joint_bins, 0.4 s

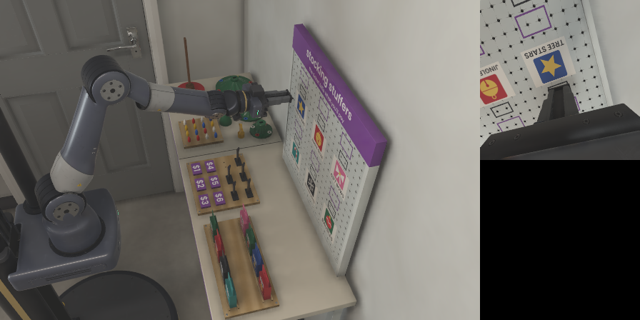R joints -16 37 81 31 -25 -24, 744 140 369, 99 5 -10, -5 100 5, 15. Torso joints 527. Base. Camera 335 -869 1177, 18 68 -71, 97 -26 0

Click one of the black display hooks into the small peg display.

127 140 115 136 108 113 0 128 128 128 128
